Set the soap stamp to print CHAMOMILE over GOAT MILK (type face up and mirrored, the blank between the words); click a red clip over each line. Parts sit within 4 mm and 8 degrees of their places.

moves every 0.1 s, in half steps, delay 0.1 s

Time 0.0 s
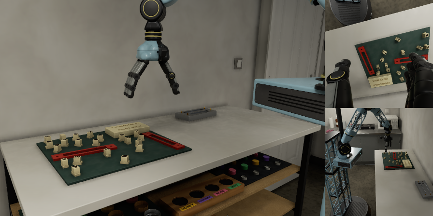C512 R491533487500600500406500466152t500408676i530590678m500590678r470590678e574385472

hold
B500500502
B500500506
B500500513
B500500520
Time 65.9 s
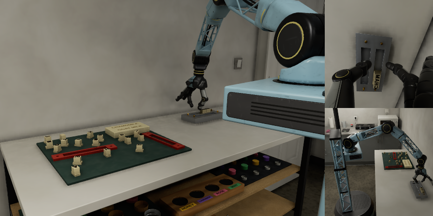C512 R545574622495600504431494572038t500468676i530623659m500529678r470624657e562433528

R398500408498480499500
R399498409498480499500
R398498408500480500500
R396500407500482500500e442472457
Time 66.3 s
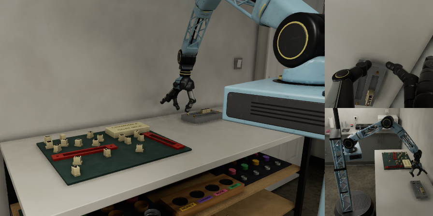C512 R524574603495600504421494561038t500468676i530623659m500529678r470624657e551425520

R396500410498482499500e440476456
R396502410498480499500e444482458
R399502409497480501500e448484459
R400504408499480502500
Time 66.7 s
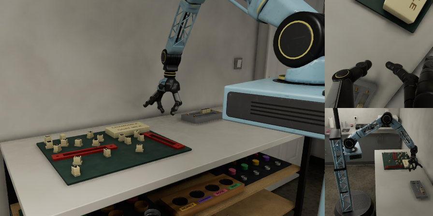C512 R502575583495600503413494549038t500468676i530623659m500529678r470624657e539421510

R398506408500480500500
R395508409500480500500
R395508409498480499500
R399508409498480499500
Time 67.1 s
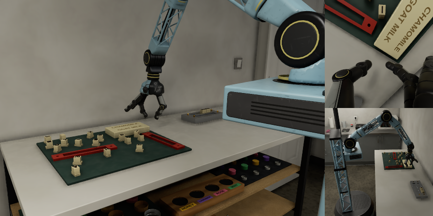C512 R481576564495600502407494536038t500468676i530623659m500529678r470624657e527419501

R399508409500480500500
R398508408500480500500
R396508407500480500500
R398508408500480500500
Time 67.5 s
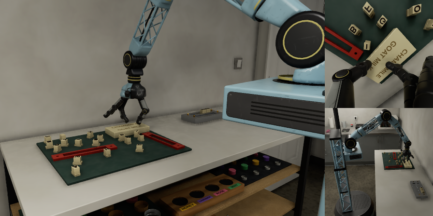C512 R460578545495600501403495522038t500468676i530623659m500529678r470624657e516421491

R403508412500482500500
R410506419500484500500
R423506432499486502500
R442504447499488502500
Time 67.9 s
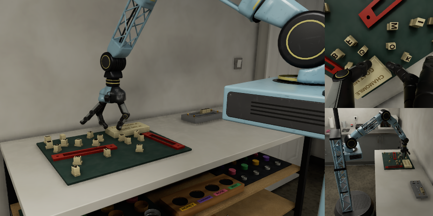C512 R440579527495600501401495510038t500468676i530623659m500529678r470624657e506424482

R463504466500492500500
R481500482
R492500494
hold
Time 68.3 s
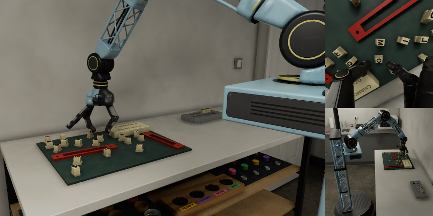C512 R433580520496600500400496505038t500468676i530623659m500529678r470624657e503426480

hold
hold
hold
hold
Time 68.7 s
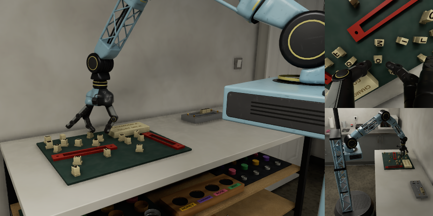C512 R433580520495600500400495505038t500468676i530623659m500529678r470624657e503426480

R500516500499494502500t500504500i500502498m500497500
R498532499499488502500t500505500m500496500
R500536500500490500500t500505500m500496500
R501526498t500505500m500496500
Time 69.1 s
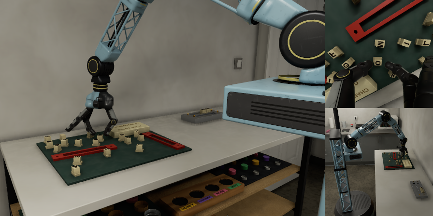C512 R433585520495600500400495499030t500472676i530622659m500526678r470624657e502429482

R501512498t500505500m500496500
Rt500505500m500496500
Rt500505500m500496500
Rt500505500m500496500
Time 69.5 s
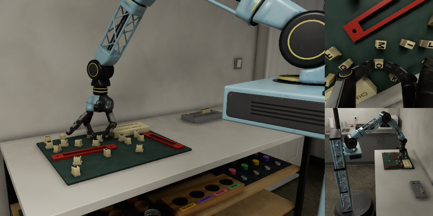C512 R433587520495600500400495499020t500478676i530622660m500521678r470624657e502430482

Rt500501500m500499500
Rt500503498i500501499m500495498r500498502
R500488500t500504498i500497502m500492497r500493506
R500474500i500494505
R500456500t500505499i500494505r500492506
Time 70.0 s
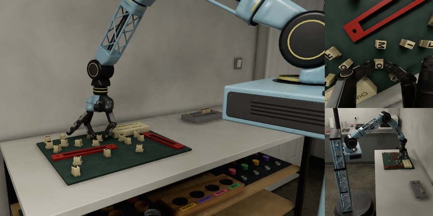C512 R433585520495600500400495499018t500479676i530618663m500520678r470620661e503428482

R503448502i500497502r500492506e514466483
R509454508500502500500i500497502r500492506
R519464518500504500500r500492505
R541476536500508500500i500496503r500492505
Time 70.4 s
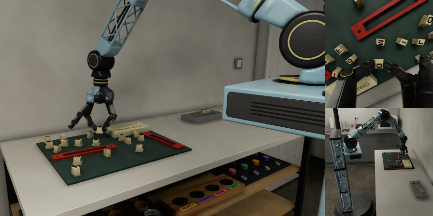C512 R434576521494600500400494500018t500479676i530612667m500520678r470611668e506422480

R562482555500512500500
R581490573498518499500t500505498i500498501r500494503
R591494584498520499500i500501499
R599498590500520500500
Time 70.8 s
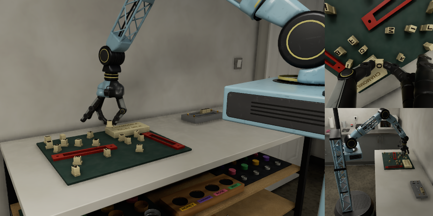C512 R448573534495600500401495510018t500479676i530608670m500520678r470602673e514418487

R599500590500520500500i500498501r500498501
R600500588500520500500
R599500590500522500500i500496502
R601500591501522498500i500496502
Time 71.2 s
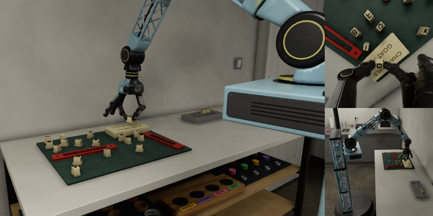C512 R468573552494600501403494524018t500479676i530607670m500520678r470600674e525417497

R599500590501520498500i500496502
R597500588500520500500i500496502
R599500590500520500500i500496502
R602500589500520500500
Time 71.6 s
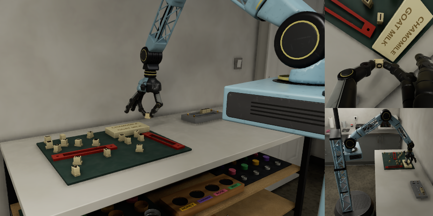C512 R488572571495600502408495539018t500479676i530602673m500520678r470600674e536418506

R599502590500520500500e543518540
R599502590500522500500
R597502588501522498500
R600504588501520498500
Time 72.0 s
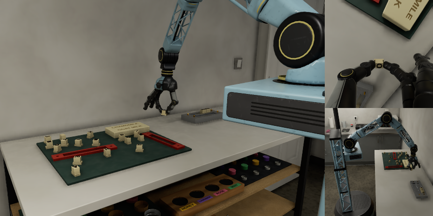C512 R509573590495600502415495553018t500479676i530601673m500520678r470600674e545423515

R598504587500520500500
R599504590502520501500
R599502590502522501500
R600502588503522499500
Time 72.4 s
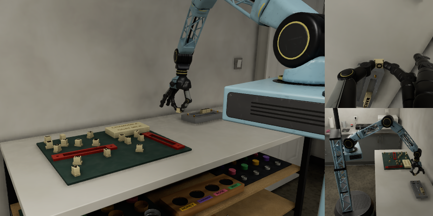C512 R529574609496600503424495564018t500479676i530601673m500520678r470600674e555430524

R598502587501520498500
R590504581500518500500
R582502576502518501500
R567502559503514499500
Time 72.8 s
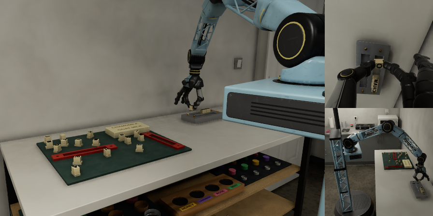C512 R549574627496600503434495575018t500479676i530601673m500520678r470600674e565440533

R547500541503510499500
R525500524
R511502512500502500500
R503512502
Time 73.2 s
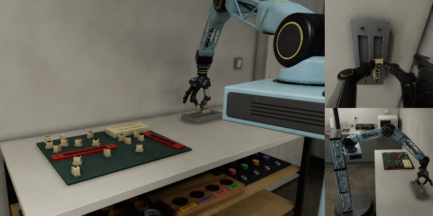C512 R557575635497600504439495579018t500479676i530601673m500520678r470600674e568444535

R501522498
R498524499
R500518500
R500510500
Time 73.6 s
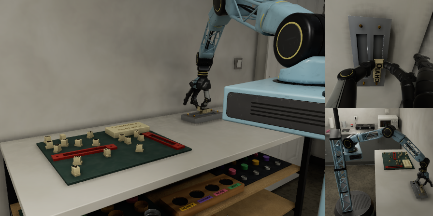C512 R558579635497600504439495579018t500479676i530601673m500520678r470600674e568447536

hold
hold
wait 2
R502502497500502500500
R505504496502504501500
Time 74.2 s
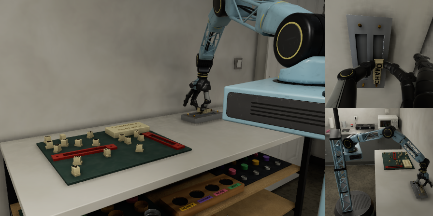C512 R558580635497600504439495579018t500479676i530601673m500520678r470600674e568447537

R504506498502504501500
R503506499
R500506500
R500506500
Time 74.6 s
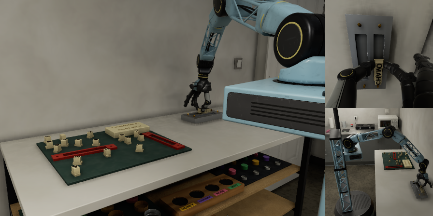C512 R558581635496600505441494580018t500479676i530601673m500520678r470600674e569447537

R501508498
R501508498
R502510501
R502508501
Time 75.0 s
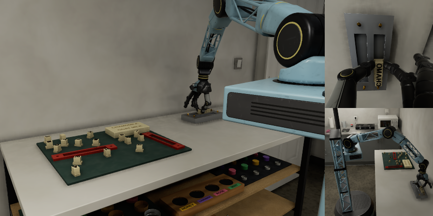C512 R559583635496600505441494580018t500479676i530601673m500520678r470600674e569448537

hold
R500504500
hold
hold
Rt500502499m500496499
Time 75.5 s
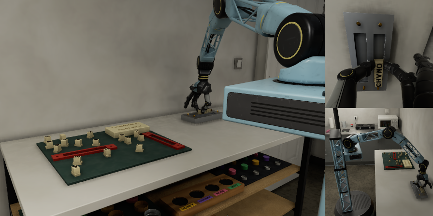C512 R559583635497600505441494580018t500480675i530601673m500521678r470600674e569449537

Rt500501500m500499500
Rt500499500m500501500
hold
Rt500498500m500501499
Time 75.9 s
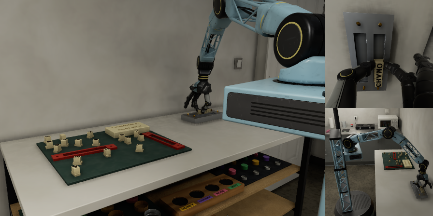C512 R559583635497600505441494580020t500479675i530601673m500522678r470600674e569449537

Rt500498500
Rt500493501i500502499m500505500r500502499
Rt500488501i500512493m500507500r500513493
Rt500486501i500516490r500518488
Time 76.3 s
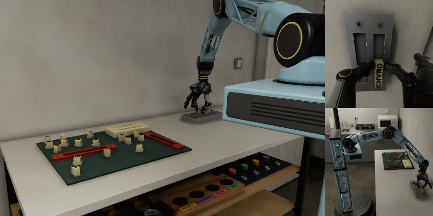C512 R559583635496600505441494580028t500476675i530604672m500527678r470604672e569449537

Rt500487501i500516489m500502500r500516489
Rt500490501i500512491r500512491
Rt500492501i500508493r500508494
R500496500t500499500i500505496r500504496
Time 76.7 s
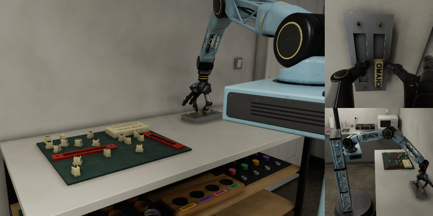C512 R559583635497600505441494580042t500464676i530622660m500529678r470623659e569449537

R500484500t500503500
R500474500t500505500r500502498
R500464500
R494464494
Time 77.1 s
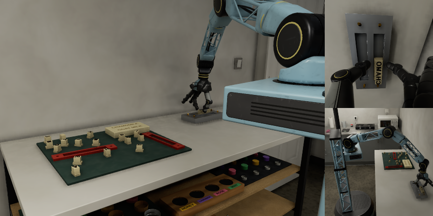C512 R559578636496600505441494580038t500467676i530624657m500529678r470621660e569446536

R487474484498498499500
R470486468498494499500t500501500
R448490451500490500500i500500499
R427494430500486500500r500503497e457452467
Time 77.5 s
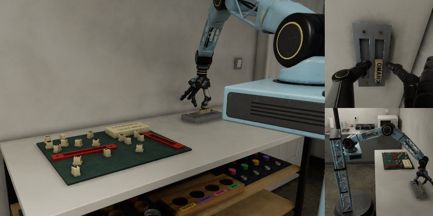C512 R553575629496600504437494578037t500469676i530624658m500529678r470623659e566439532

R410496412500482500500i500502498e448446459
R402498402498480499500e446448455
R400498401498480499500e449452454
R400498401498480499500e449458454
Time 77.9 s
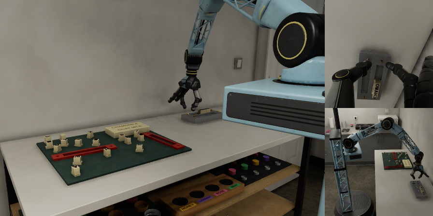C512 R534574610496600504427494569037t500469676i530623659m500529678r470622659e555428523

R399500399499480502500e449462454
R399500399499480502500e449466454
R400500401498480499500e449470454
R400500401498480499500e449474454
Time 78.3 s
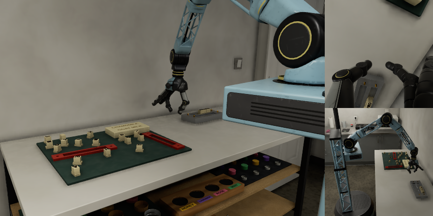C512 R513574588495600504418494557037t500469676i530623658m500529678r470622659e545420513

R399502399498480499500
R399502399500480500500
R399504399500480500500
R400506401498480499500
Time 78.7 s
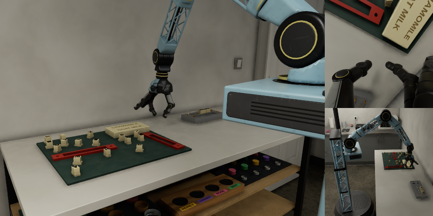C512 R492575567495600503411494545037t500469676i530623658m500529678r470622659e534416503

R400506401497480501500
R399508399499480502500
R399508399500480500500
R399510399500480500500
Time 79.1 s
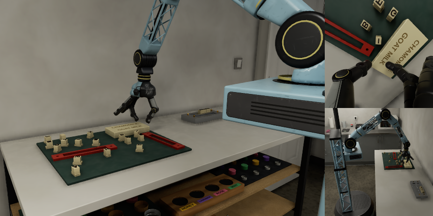C512 R472576546495600502405495531037t500469676i530623658m500529678r470622659e522416493

R399510399500480500500
R402510402500480500500
R400508401500480500500
R404510403500480500500
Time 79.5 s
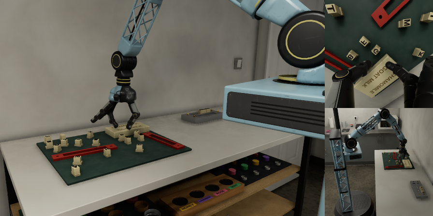C512 R451578525495600501402495517037t500469676i530623658m500529678r470622659e511418482

R409508409499482502500
R425506424499486502500e459516456
R444502444500488500500
R465504462500492500500
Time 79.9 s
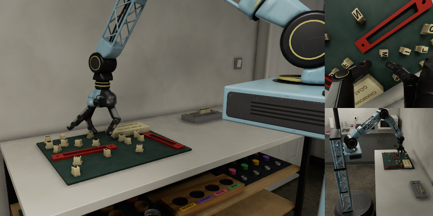C512 R435580509495600500400495506037t500469676i530623658m500529678r470622659e502421472

R479502481
R493500496
hold
hold
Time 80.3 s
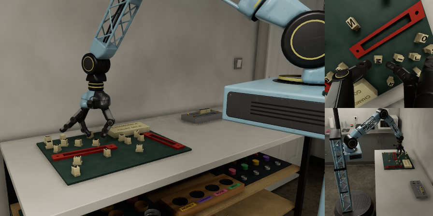C512 R432580506495600500400495505037t500469676i530623658m500529678r470622659e501422471

hold
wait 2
R500516500500498500500t500503500i500502498m500497500r500502498
R500532500t500505500m500496500
R500536500m500496500
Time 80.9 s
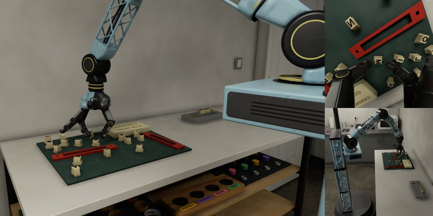C512 R433583506495600500400495504033t500471676i530623659m500527678r470621660e500424472

R499526502t500505500i500502498m500496500r500503497
R500512500t500505500m500496500
Rt500505500m500496500
Rt500505500m500496500
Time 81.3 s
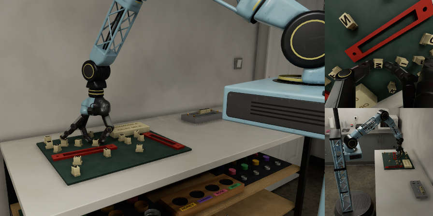C512 R432587506495600500400495504022t500477676i530622660m500522678r470621661e498427473

Rt500505500m500496500
Rt500501500m500499500
R500498500t500502499i500501499m500495498r500502498
R500488500t500504498i500497503m500493497r500498502
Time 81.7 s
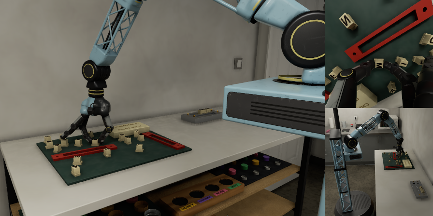C512 R432587506495600500400495504019t500478676i530622660m500521678r470620661e498427472

R500474500t500505498i500494505m500492497r500495504
R502458501i500493505m500493498r500494504
R503448502i500494505r500495504
R509454508500502500500i500495504r500494504
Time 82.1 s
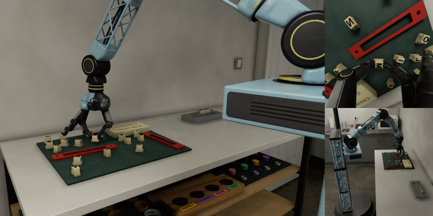C512 R433579506495600500400495504018t500479676i530614666m500520677r470614666e501421471

R520464520500504500500i500494504r500494504
R540476541500508500500i500497502r500496502
R557480562500512500500r500496502
R580490579498516499500i500504497r500495503
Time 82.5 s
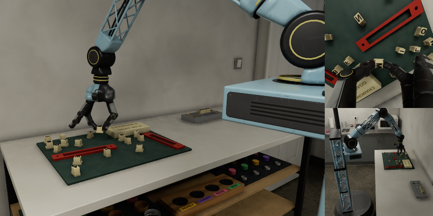C512 R440573514494600501401494509018t500479676i530606671m500520677r470607670e507416474

R591496591498518499500r500494503
R596498597498520499500
R598500598500520500500r500496502
R597500600500520500500
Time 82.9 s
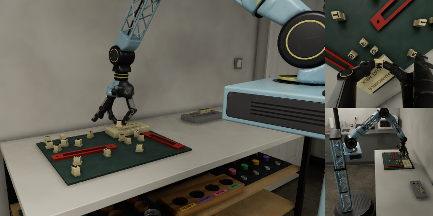C512 R459572534495600501403495523018t500479676i530606671m500520677r470601673e517414485

R598500598500520500500
R598500598500518500500
R596500597501518498500e544504546
R596500597501520498500e541508544
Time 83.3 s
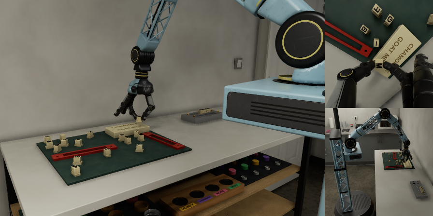C512 R479572555495600502407495536018t500479676i530606671m500520677r470600674e528414496

R596500597500520500500e545510544
R598500598500520500500
R598502598500520500500
R595502599503520499500
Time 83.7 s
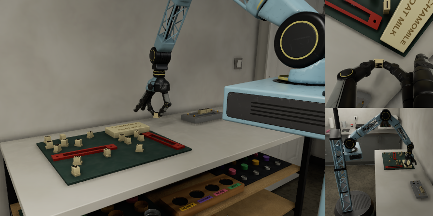C512 R499573575495600502413495549018t500479676i530606671m500520677r470600674e538417506

R596502597503520499500
R598502598500520500500
R598502598500520500500
R598504598500520500500
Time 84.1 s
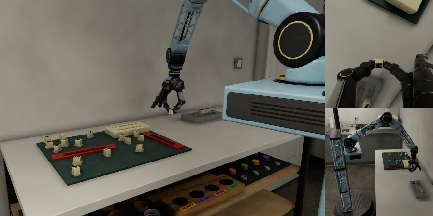C512 R519573596496600503421495561018t500479676i530606671m500520677r470600674e548423517

R596504597502518501500
R596504597502518501500
R596504597503520499500
R590502588501520498500
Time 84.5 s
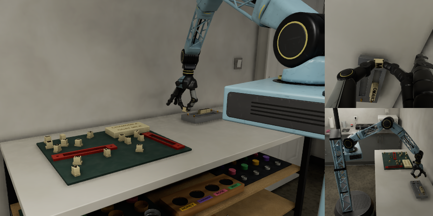C512 R539574617496600504430495572018t500479676i530606672m500520677r470600674e558432527

R581502580500516500500
R565502565502512501500
R546502547503510499500
R524500525
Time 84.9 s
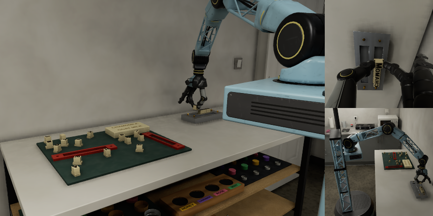C512 R553575631497600504438495578018t500479676i530606672m500520677r470600674e565441533

R509500511
R505512503
R502522501
R498524499
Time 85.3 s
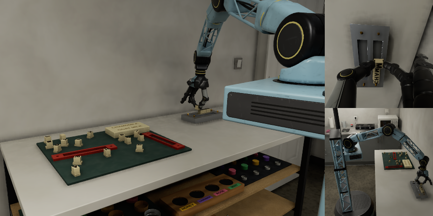C512 R554577633497600504438495579018t500479676i530606672m500520677r470600674e566444535

R498518499
hold
hold
R500500500
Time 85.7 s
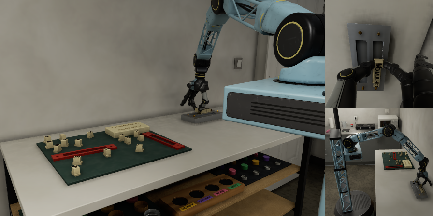C512 R554579633497600504438495579018t500479676i530606672m500520677r470600674e566445535

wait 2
R504504498499502502500
R507506497
R507508497
R503506499
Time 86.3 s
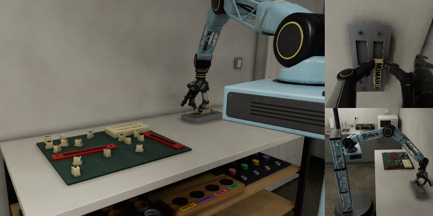C512 R555580633496600504439495579018t500479676i530606672m500520677r470600674e567445536

R500506500
R500506500e490506501
R500508500e493506500
R498508499
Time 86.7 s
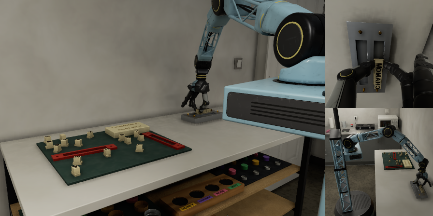C512 R555582633496600504439495579018t500479676i530606672m500520677r470600674e566447536

R503506502
R503506502
hold
hold
